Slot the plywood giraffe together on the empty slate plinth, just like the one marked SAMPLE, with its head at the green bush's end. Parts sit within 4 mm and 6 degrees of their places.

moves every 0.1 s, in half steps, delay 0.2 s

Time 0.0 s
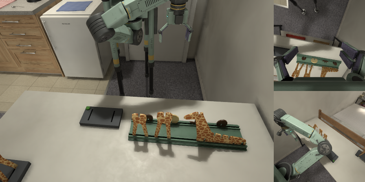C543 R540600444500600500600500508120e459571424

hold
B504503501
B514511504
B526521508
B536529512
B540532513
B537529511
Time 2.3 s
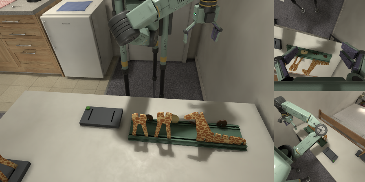C543 R565591427500600500599500513120e485564402

hold
R494502490500506500460
R487502478500514500460
R479504465500522500460
R474506458500528500460
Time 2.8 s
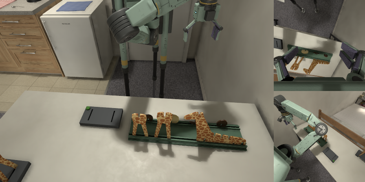C543 R564590426500600500599500510117e484562402

R472506453500532500460
R469506446500536500460
R468508444500536500460
R468510444500536500460
R467510445499536502460
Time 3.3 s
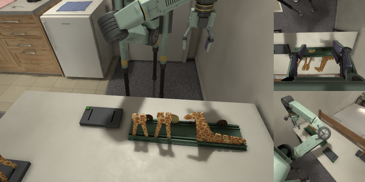C543 R557592413500600501598500482075e474564405

R467510445497536501500
R467510445498538499500
R469510446500536500500
R467510445500536500500e475496519
R467512445499536502500
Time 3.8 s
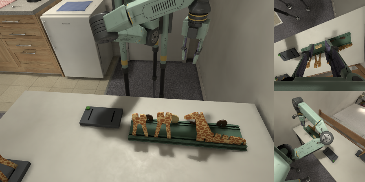C543 R548595399500600500586500450031e465566409

R467512445497538501500
R469512446498536499500
R469514446500536500500
R467516445500538500500
R469516446499536502500
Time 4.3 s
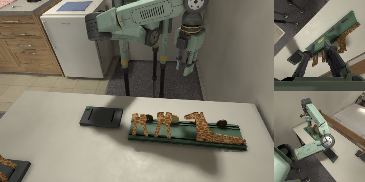C543 R539598384500600500565500424030e459566413

R469516446497536501500
R469518446498536499500
R467520445498536499500
R468522448500536500500
R470524449499538502500
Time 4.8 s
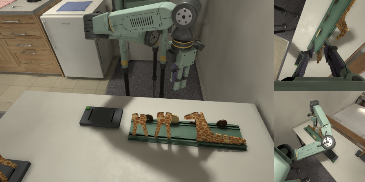C543 R531603370500600500536500407030e456567415

R471526450499538502500
R472530453498536499500
R476534459498532499500
R482534469500526500500
R489530481499522502500
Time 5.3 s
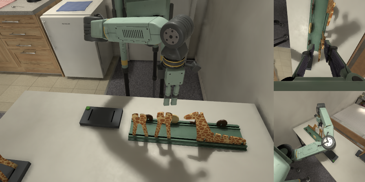C543 R523610357500600500502500400030e456568414

R494526490497518501500
R499518497
R498514499500504500500
R500510500
hold
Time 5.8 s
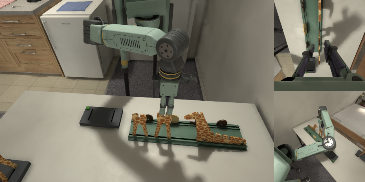C543 R521617353500600500487500401030e455571413

hold
R500500500
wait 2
R498514499500498500500
R498530499
R498550499
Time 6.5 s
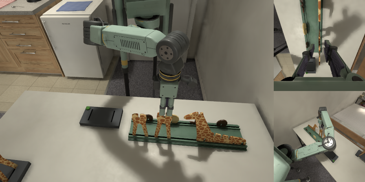C543 R521618353500600500487500401030e455571413

R500562500
R500566500
R500564500499500497487
R498552499
R500536500
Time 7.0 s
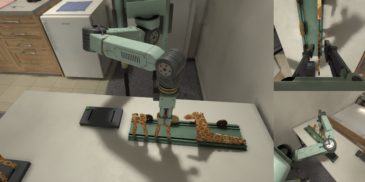C543 R520632353500600500488500401030e453577412

R500520500
R502510501
R500504500
hold
R500500500500500500482
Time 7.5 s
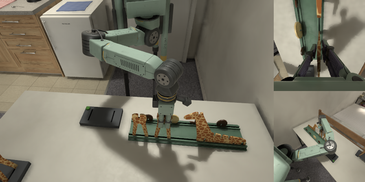C543 R520639353501600500488500401017e451582412

hold
hold
hold
hold
hold
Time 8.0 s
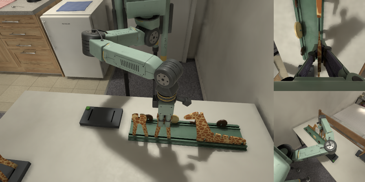C543 R520640353501600500488500401005e451582412

hold
hold
R500478500
R498458504
R489446513499512502500
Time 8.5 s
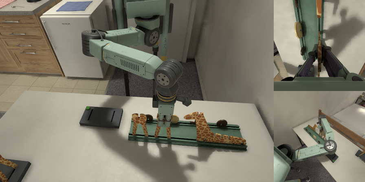C543 R520639353501600500488500401005e451582412

R475450523499526502500
R459456538497534501500
R446466549497536501500
R439474555497538501500
R436480553500540500500e450506560
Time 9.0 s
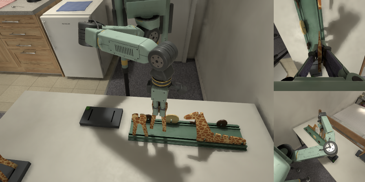C543 R514627359500600498469498405005e448574418

R431484553500540500500e449514562
R431490548499538502500e456504565
R428492547499540502500
R427494544499540502500
R422496539501540503500
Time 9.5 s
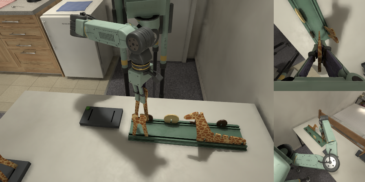C543 R497622373498600495438495422005e434573436

R421496537500538504500
R420498531498538504500
R418500526498538504500
R415502522499538502500
R414504520501540503500
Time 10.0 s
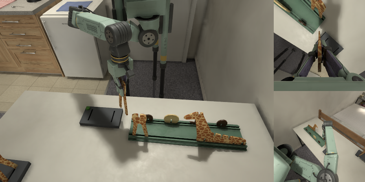C543 R476621383495600495414493449005e427572456

R417506514500538504500
R414508511500538504500
R416510507498538504500
R417512505500540504500
R425514503500536504500
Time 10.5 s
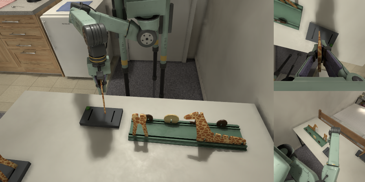C543 R453623387491600498402491482005e424572471

R436516499500530504500
R453518499499522502500
R469520500499516502500
R485520499499510502500
R496516500
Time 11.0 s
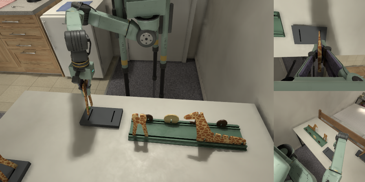C543 R436627387489599500401489509005e424573475

R500510500
R500506500
hold
hold
hold
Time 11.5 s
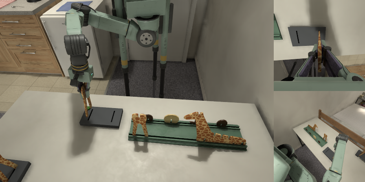C543 R435630387488599500402488512005e423574475

R502502501
R500506500
R500510500
R500512500
R500512500
R498512499
R498512499
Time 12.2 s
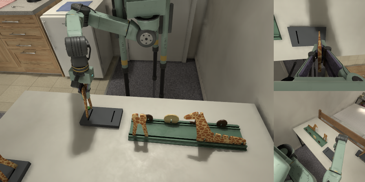C543 R435632387488599501401488512005e423575475

R500512500
R500510500
R500510500
R500508500502498501500
hold
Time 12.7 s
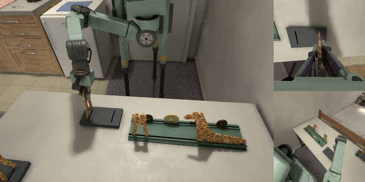C543 R435635387488599500402488512005e423576475

R504502500
R507502499
R507502499
R503502499499500497500
R497500501499502493500
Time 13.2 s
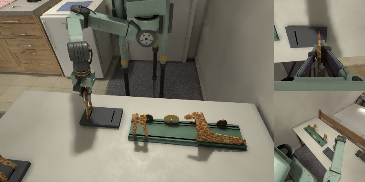C543 R436637387487599501402487512005e423576475

R493500501498502490500
R491502500498500490500
R488502501498500490500
R488502501498498490500
R490502502498500490500
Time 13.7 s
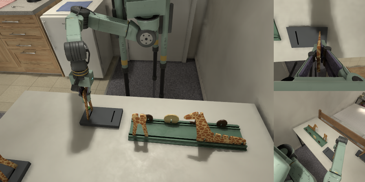C543 R435637387492600500401492512005e422578476

R491504500499500493500
R491506500500500496500
R493508501499500497500
R496510500
R498512499
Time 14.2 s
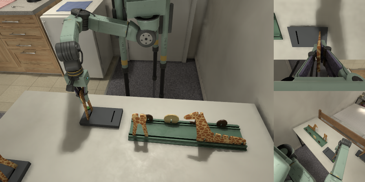C543 R432637388499600500401499512005e421581477

R500512500
R500510500
R500506500
hold
hold
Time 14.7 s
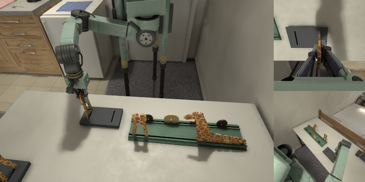C543 R432640388499600499401500512005e421583478

R500500500
hold
hold
hold
R500500500500500500511
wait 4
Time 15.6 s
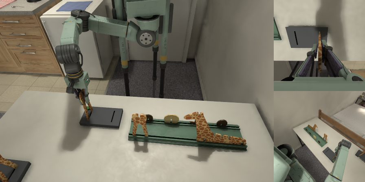C543 R432640388499600499401500512014e421583478

hold
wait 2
R500482500
R498458499
R497434501
R502420501500498500500
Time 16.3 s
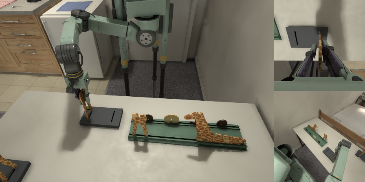C543 R432639388500600499401500512017e421582478

R511418496500490500500
R521426488500480500500
R537452480502470501500
R550472476502464501500
R558488473501462498500
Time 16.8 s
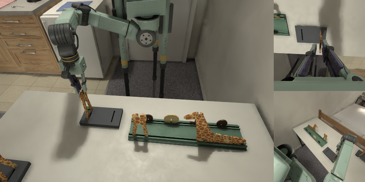C543 R433619387499600499400499505017e424574476

R558492473501462498513
R559494471500460500500
R560494470500460500500
R559496471500460500500
R559498471500462500500
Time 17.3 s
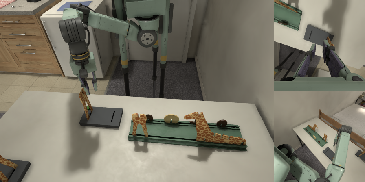C543 R448615380500600499404499471024e425572466

R559500471500462500500
R559500471501462498500
R558500473501460498500
R558502473498460499500
R559504471498462499500
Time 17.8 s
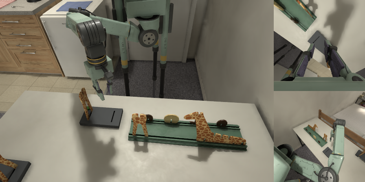C543 R464614372500600500421500439030e428573452

R559504471500462500500
R560506470500460500500
R557508470500462500500
R558510473500462500500
R555512474500462500500
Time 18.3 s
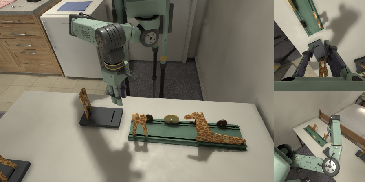C543 R479615364500600500448500414030e432575439

R551514474498464499500
R545516478498468499500
R531516487500476500500
R520518492500484500500
R509516496498490499500
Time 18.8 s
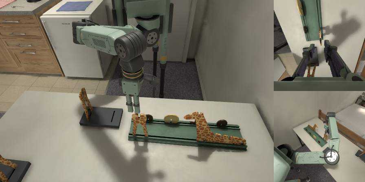C543 R493619357500600500479500402030e439577427

R503514499
R500510500
hold
hold
hold
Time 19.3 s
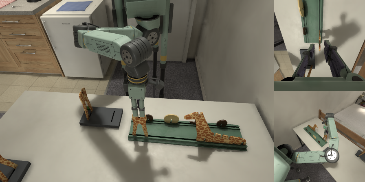C543 R496622356500600500488500401030e439580425

R496512500
R494530499
R496550500503500499500
R500564500
R500566500500500500500
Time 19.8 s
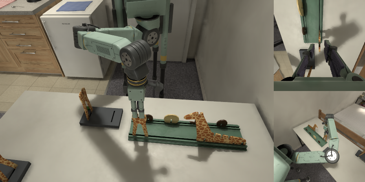C543 R495625356500600499488500401030e439581425

R500564500497500501488
R500550500
R502538501500500500500
R500522500
R500510500
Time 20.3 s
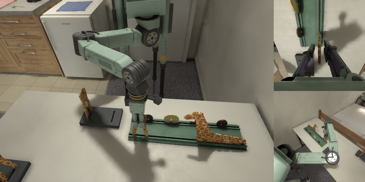C543 R495641356500600500488500401026e437589425

R500502500
hold
R500500500500500500482
hold
hold
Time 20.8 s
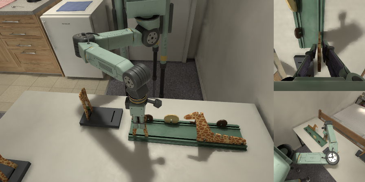C543 R495644356500600500488500401018e436590425

hold
hold
hold
hold
hold
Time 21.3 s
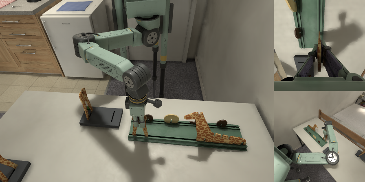C543 R495644356500600500488500401005e436590425

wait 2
R500480500
R499460502500502500500
R496458504500512500500
R489466508500524500500
R482474513497534501500
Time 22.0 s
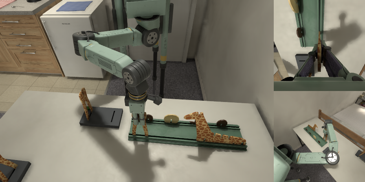C543 R495639356500600500486500401005e437588425

R477476520497538501500
R474480525497538501500
R472484524497538501500
R472486524499540502500
R470488525499540502500
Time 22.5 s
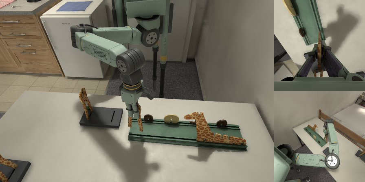C543 R490633361499600498456497410005e434583431

R471490526499538502500
R471492526497538501500
R471492526498538504500
R470492525498538504500
R469494527498540504500
